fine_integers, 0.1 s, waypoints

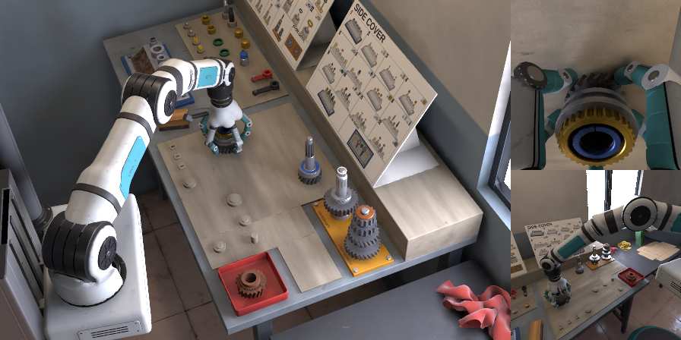R 411 603 827, 0 0 -100, 74 68 0, 79, tips 0 -47 146, 45 -15 146, 28 38 146, -28 39 146, -45 -15 146. Base. Camera 295 -975 2407, 8 67 -74, 98 -18 -6
41057,60294,82689,-12646,-28735,0,7877,0,-4724,14630,4535,-1473,14648,2775,3815,14635,-2790,3873,14634,-4473,-1477,14639,0,0,0

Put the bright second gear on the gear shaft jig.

41010,60291,82712,-12673,-28787,-77,7101,0,-4324,14630,4035,-1373,14648,2475,3415,14635,-2490,3473,14634,-4073,-1277,14639,-9,-26,0
